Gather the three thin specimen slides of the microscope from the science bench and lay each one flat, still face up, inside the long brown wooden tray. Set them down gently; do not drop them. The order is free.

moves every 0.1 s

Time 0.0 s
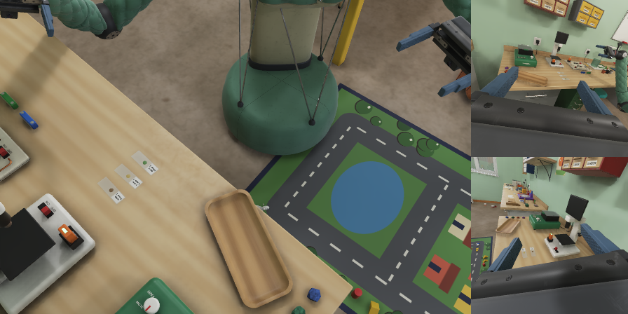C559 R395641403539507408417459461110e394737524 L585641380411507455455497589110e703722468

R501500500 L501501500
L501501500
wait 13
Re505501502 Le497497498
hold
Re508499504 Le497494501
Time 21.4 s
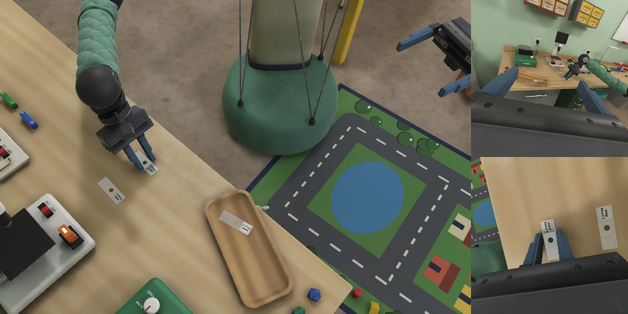C559 R449711370532590469430500428025e406695504 L585641380411507455455497589110e700694495

hold
hold
hold
R501501501
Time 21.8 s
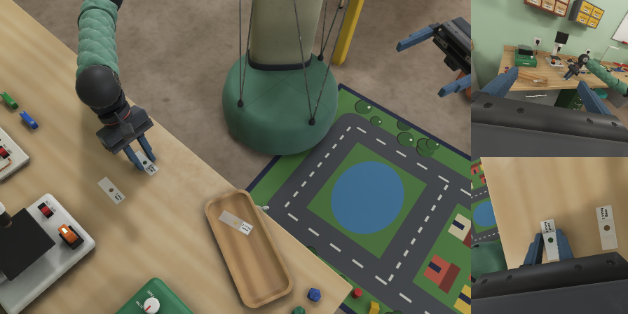C559 R449711370532590469430500428025e406696504 L585641380411507455455497589110e700694495

hold
R500501501
hold
hold
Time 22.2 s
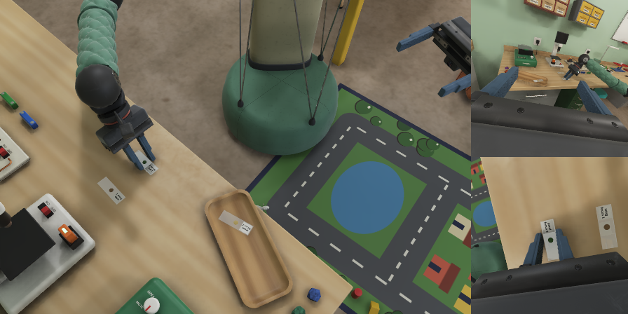C559 R449711370532589469430500428024e406696505 L585641380411507455455497589110e700694495

hold
R501495500
R502489499
R506482495500499500500
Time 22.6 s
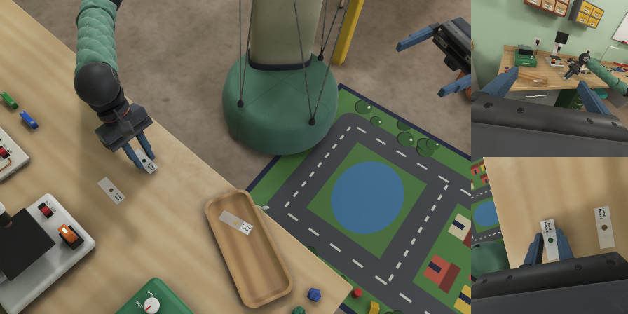C559 R449709370532590469430501428025e406695504 L585641380411507455455497589110e700694495

R513480490500497500500
R524480480500496500500
R533483472500496500500
R539487467500497500500
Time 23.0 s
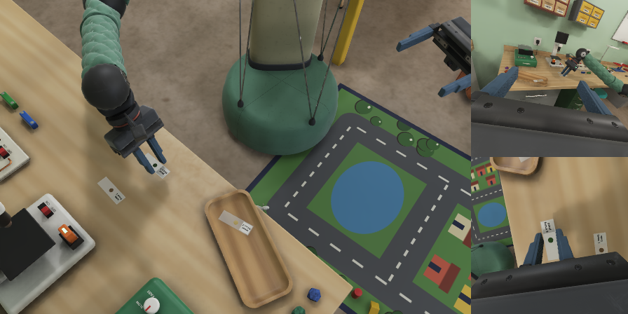C559 R459701361534590471434501425025e410694493 L585641380411507455455497589110e700694495

R541489466500496500500
R541492466500496500500
R540494466499496501500e524496462
R540496466499497500500e525496464
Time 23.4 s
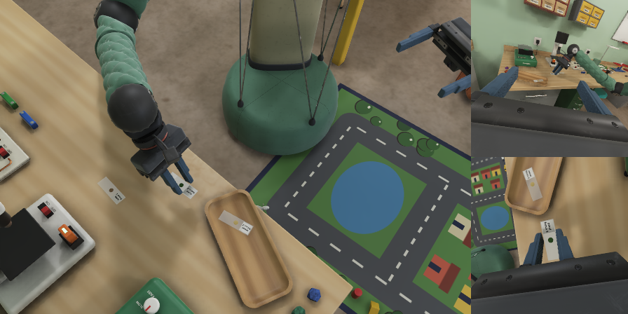C559 R473699349535590473438501422025e421694475 L585641379411507455455497589110e700694495

R541497465499496500500
R541499466500496500500
R541499466500496500500
R541501466499497500500
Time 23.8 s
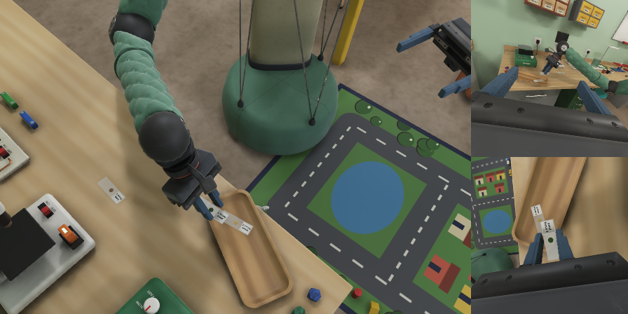C559 R492698332537590476443501418025e434692459 L585641379411507455455497589110e700694495

R540503467499497500500
R536506470499496500500
R532509474499496500500
R523511481499497500500
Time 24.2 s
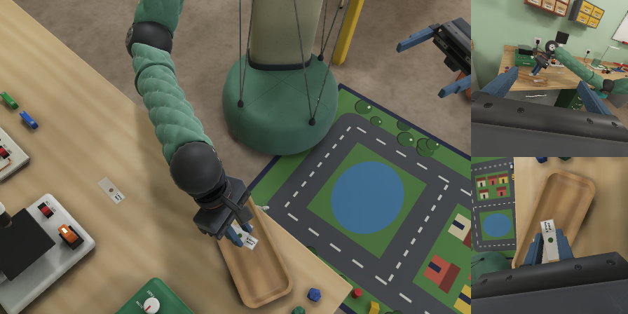C559 R506702320538589477447501415025e447689447 L585641379411507455455497589110e700694495

R515511489500497500500
R507507496
R503502499
hold
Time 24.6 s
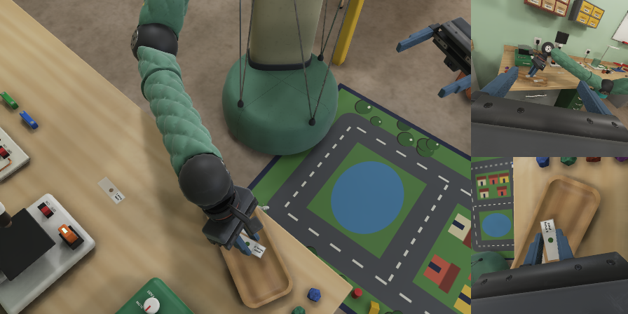C559 R509705318539590478449501414025e451688445 L585641379411507455455497589110e700694495

hold
R501499501
hold
hold
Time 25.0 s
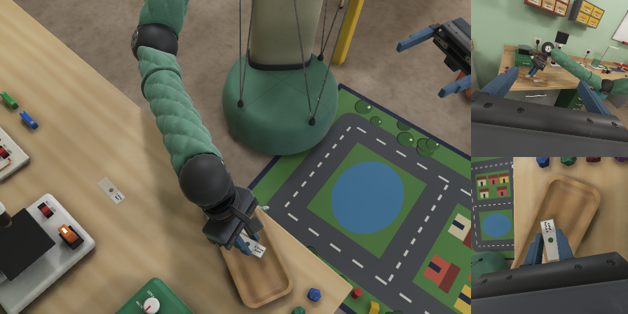C559 R509705318539590478449501414025e451688445 L585641379411507455455497589110e700694495

R500498502
hold
hold
hold
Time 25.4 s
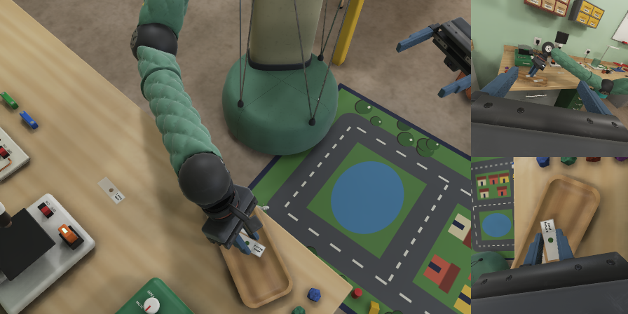C559 R509704318539590478449501414025e451688445 L585641379411507455455497589110e700694495

R501500501
R501506502499499501500e494500503
R501512503
R500513503499499501500
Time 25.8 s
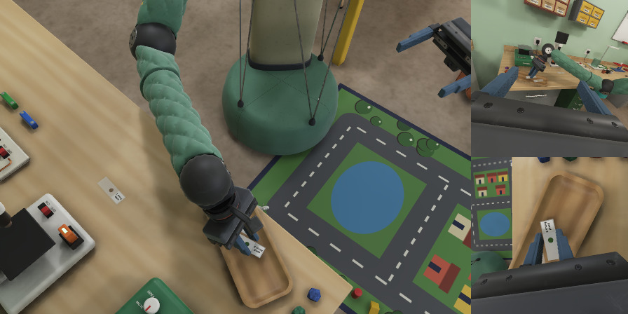C559 R509708319538590478450500413025e450688446 L585641379411507455455497589110e700694495

R500511502
R500507501
R501504501
hold
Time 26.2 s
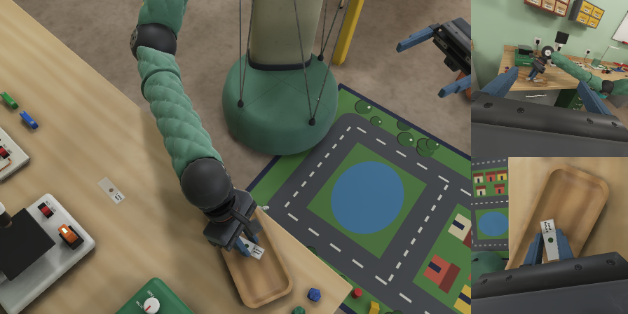C559 R509710319538590477450499413025e450689447 L585641379411507455455497589110e700694495

R501500501
hold
hold
hold
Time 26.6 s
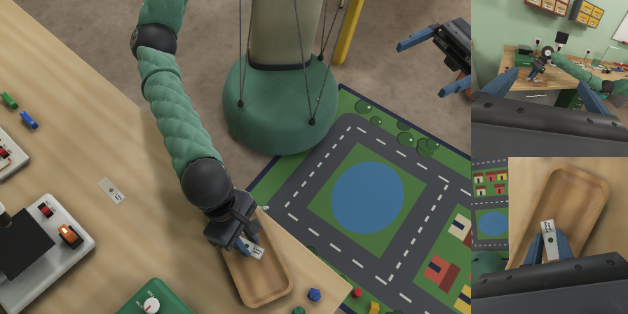C559 R509710319538590477450499413025e450690447 L585641379411507455455497589110e700694495

R501498501500500500515
R501498501500500500507
hold
hold
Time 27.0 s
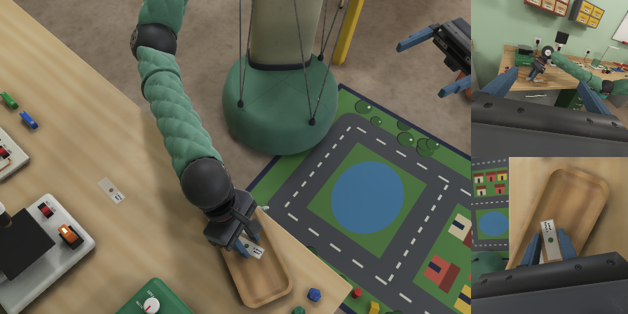C559 R509710319538590478450499413031e450690447 L585641379411507455455497589110e700694495

hold
hold
hold
hold
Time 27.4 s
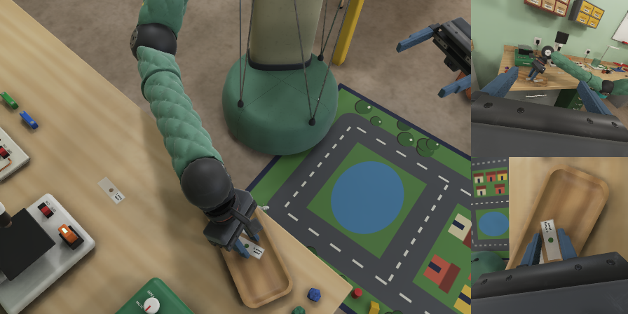C559 R509710319538590478450499413032e450690447 L585641379411507455455497589110e700694495

R500494501
R499487501
R494481503500502500500
R485480507500503500508
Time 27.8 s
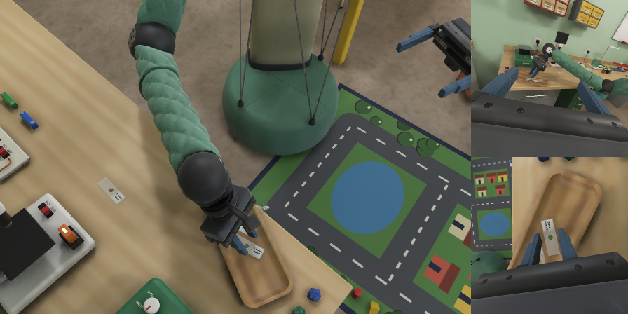C559 R507705320538590477449500414032e449689446 L585641379411507455455497589110e700694495

R471481514500504500500
R458483519500505500500
R452487522500505499500e463502526
R451490523500505499500e462501527
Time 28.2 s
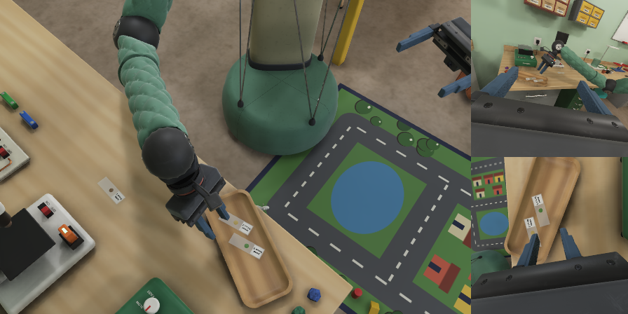C559 R490699327537589474443500418040e438689453 L585641380411507455455497589110e700694495

R451494523500505500500
R452496522500504500500
R449498522500504500500
R450500523500505500500
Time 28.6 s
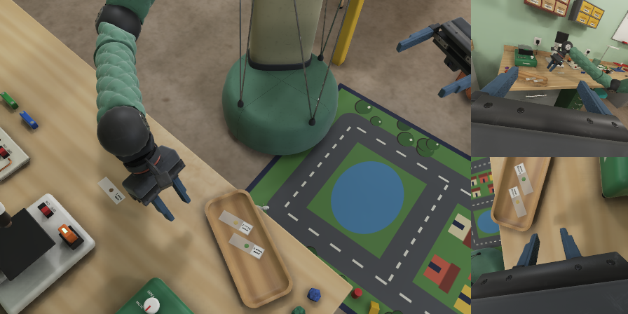C559 R469698336535589472438500422040e425690465 L585641379411507455455497589110e700694495

R450500523500505500500
R451501522500505500500e470497533
R449503522500505500500e470495534
R452506522500504500500
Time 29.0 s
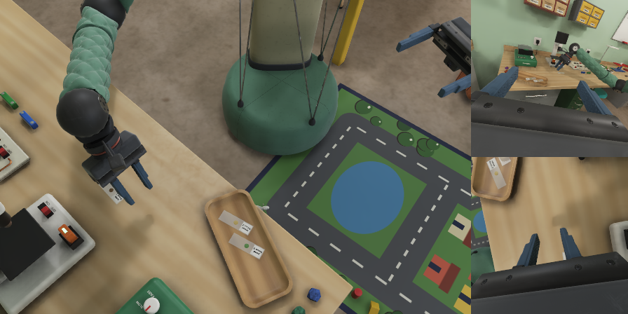C559 R448699345533589469432500426040e413689478 L585641380411507455455497589110e700694495

R455508521500504500500
R461510518500505500500
R472511513500505500500
R482512509500504500500
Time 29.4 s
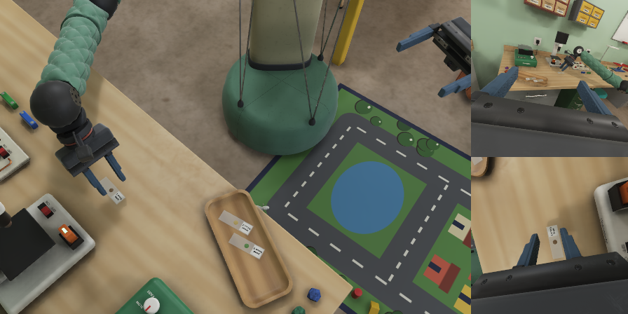C559 R433703351532589467428500431040e406689489 L585641380411507455455497589110e700694496

R492508504
hold
hold
hold
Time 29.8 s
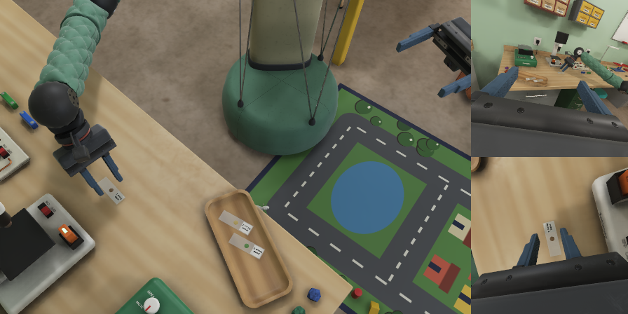C559 R432705352531589466427500432040e406689491 L585641380411507455455497589110e700694496

hold
R501507500500499500500
R500514500500498500500
R501515500500498500500
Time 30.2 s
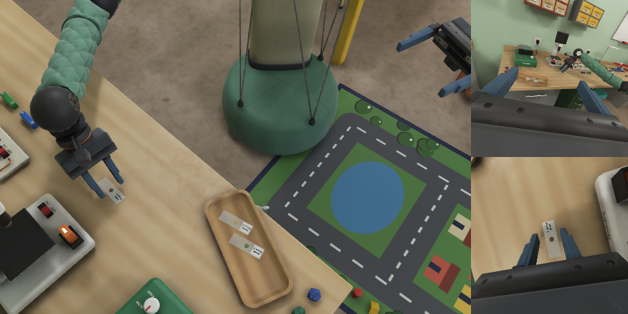C559 R432709352532589467428500430040e406690491 L585641380411507455455497589110e700694496

R500511500
R501506500
R501504501
hold
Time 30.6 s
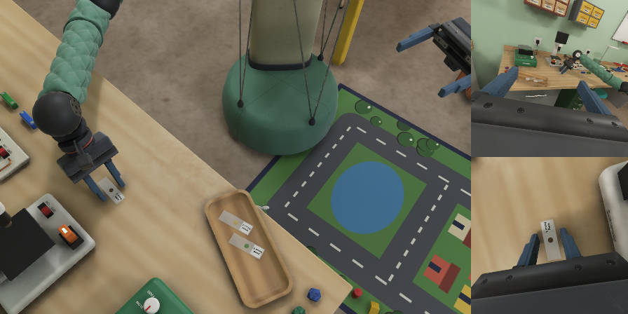C559 R432711352532589467429500430040e407691491 L585641380411507455455497589110e700694496

hold
hold
hold
R501500500500500500482
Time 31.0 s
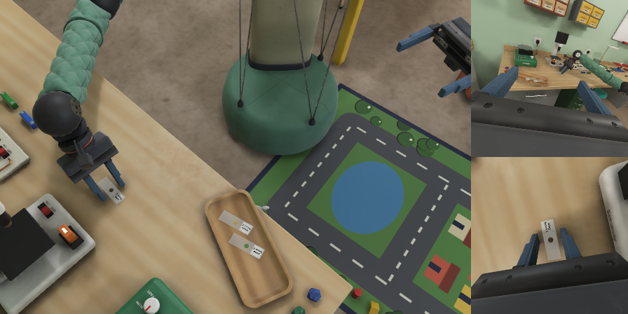C559 R432711352532589467429500430039e407691491 L585641380411507455455497589110e700694496

hold
hold
hold
hold
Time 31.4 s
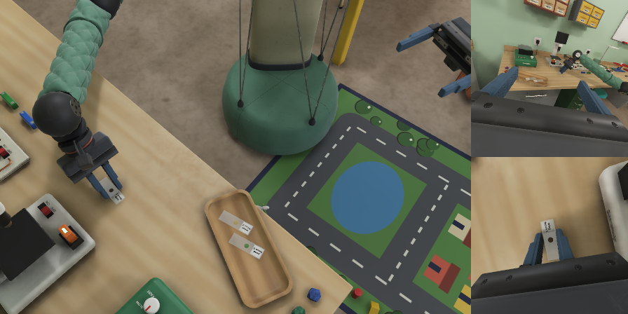C559 R432711352532589467429500430025e407691491 L585641380411507455455497589110e700694496

R501500501500500500495
hold
hold
R501500500
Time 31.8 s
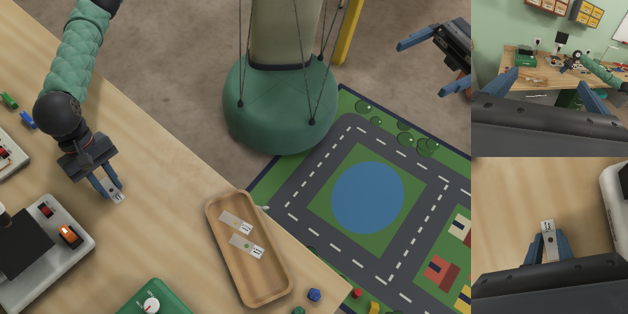C559 R432711352532589467429500430025e407691492 L585641380411507455455497589110e700694496

R501497500
R501492500
R504485498
R511481495500498500500
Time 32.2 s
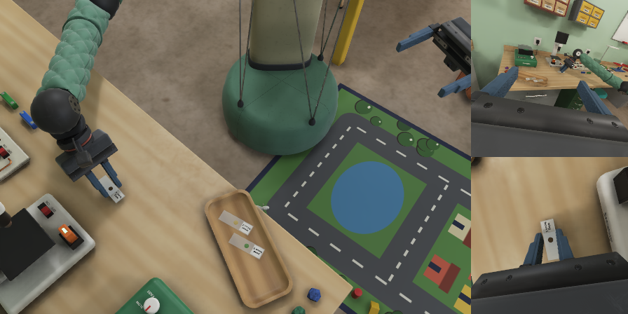C559 R432709352532589467429500430024e407690491 L585641380411507455455497589110e700694496

R522480489500497500500
R534482482500496500500
R543484476500496500500e516498469
R548487474500496500500
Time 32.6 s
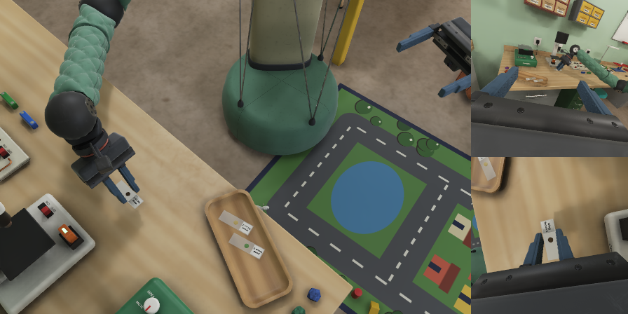C559 R447701343534589469433500426024e411689480 L585641380411507455455497589110e700694496

R549490473499496500500
R549493473499497500500
R548495474500497500500
R548495474500496500500
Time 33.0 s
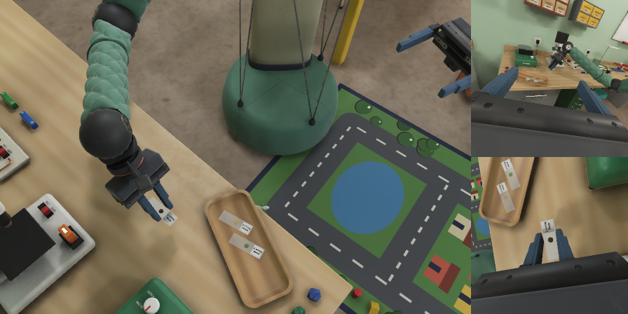C559 R467698332536589471437500423024e423689466 L585641379411507455455497589110e700694495

R550496473500496500500
R548498474499497501500
R550499474499496500500e529494471
R548500474499496500500
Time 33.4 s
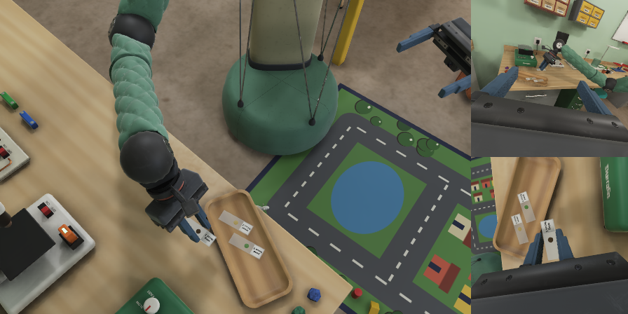C559 R486698321538589473441500419024e436687453 L585641379411507455455497589110e700694495

R549500473500496500500
R549503474500497500500
R546504475499497500500
R543507477499497500500
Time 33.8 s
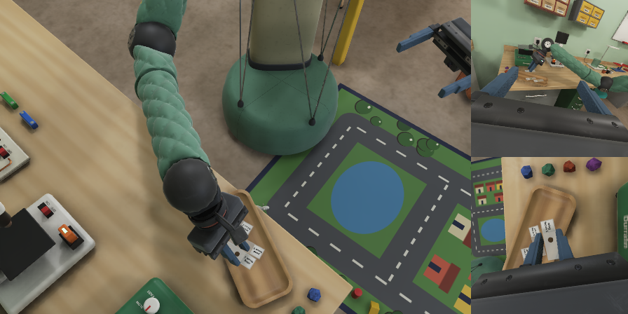C559 R504700311539589475445500417024e451684441 L585641379411507455455497589110e700694495

R535509482499497501500
R524511488500497501500
R515509493500497500500
R506505497
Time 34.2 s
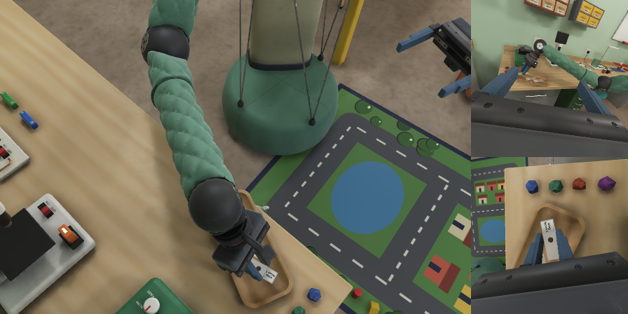C559 R515704305540589477449500414024e460682436 L585641379411507455455497589110e700694495

hold
hold
hold
R501499501
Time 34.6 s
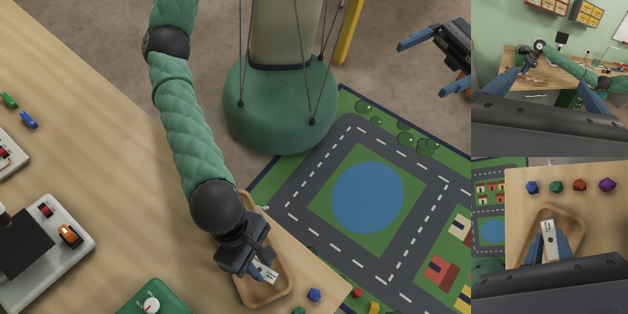C559 R515704305540589476449500414024e460682435 L585641379411507455455497589110e700694495

hold
R501502501e495499501
R501508501
R500512501
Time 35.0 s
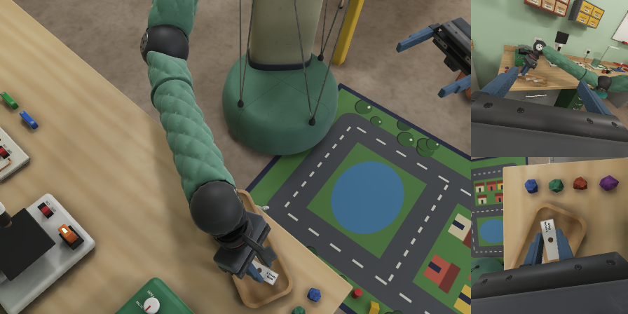C559 R515706305540589476449500414024e459682436 L585641379411507455455497589110e700694495

R500513502
R500509502
R501506501
R501503501
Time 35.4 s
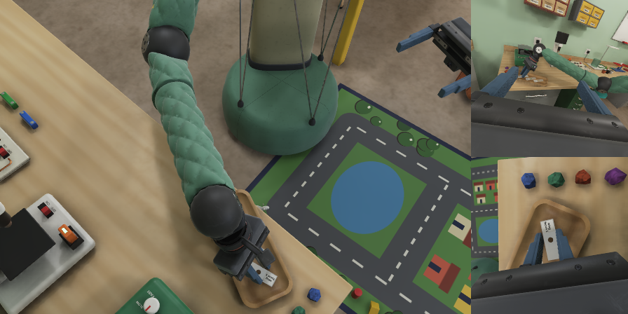C559 R515710305540589476449500414024e460683437 L585641379411507455455497589110e700694495

R501502501
hold
hold
R501499501
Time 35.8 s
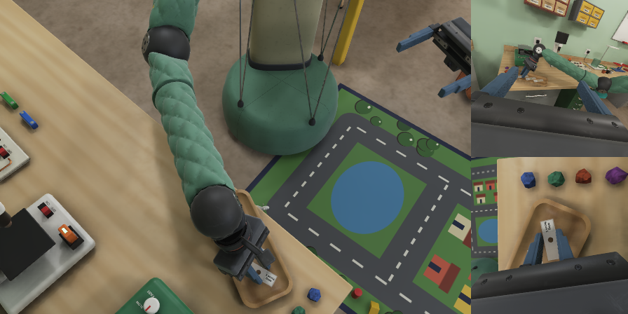C559 R515710305540589476449500414024e460683437 L585641380411507455455497589110e700694495

R501499501500500500515
R501499500500500500507
hold
hold
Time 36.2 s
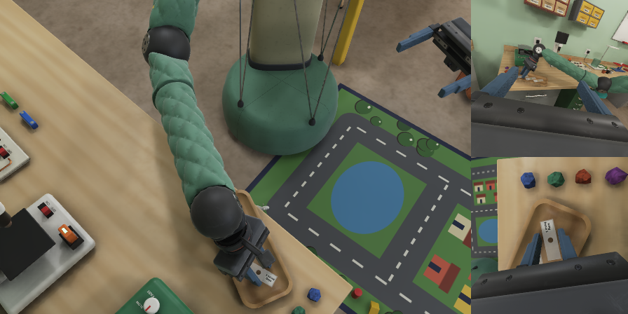C559 R515710305540589477449500414031e460683437 L585641379411507455455497589110e700694495

R501498501
R501493501
R500486502
R500476503
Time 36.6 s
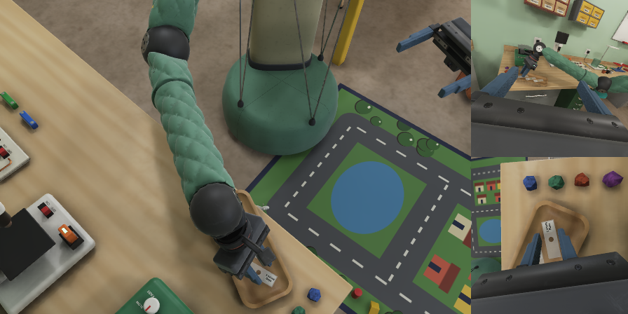C559 R515708305540589476449500414031e460683436 L585641379411507455455497589110e700694495

R500468505499500500540
R501459509499500500540
R500456515500500500540e486493500
R499458519500500500540
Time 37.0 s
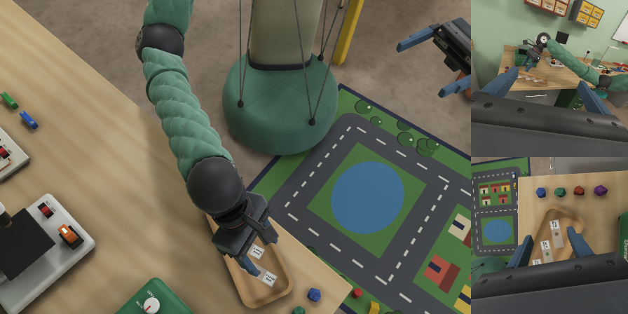C559 R514691310540589476449499414074e456681436 L585641379411507455455497589110e700694495

R499464521500500500540
R500472519501500500529 L501500501
R500480514
R500490508
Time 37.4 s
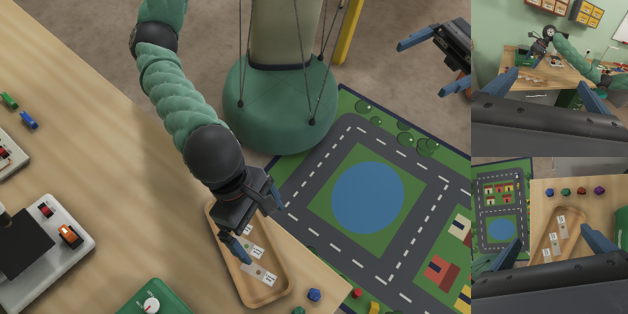C559 R514681316540589476448500414110e453680437 L585641380411507455455497589110e700694495

hold
hold
hold
hold
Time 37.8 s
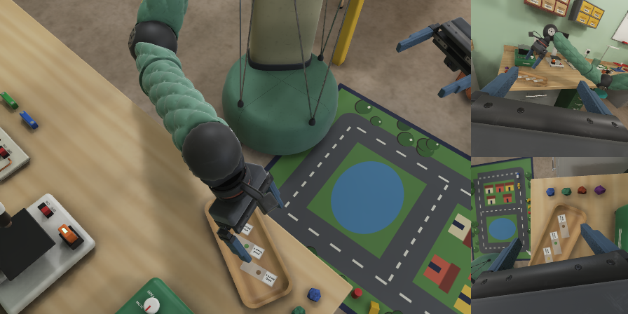C559 R514680316540589476448500414110e452680437 L585641379411507455455497589110e700694495

hold
hold
hold
hold
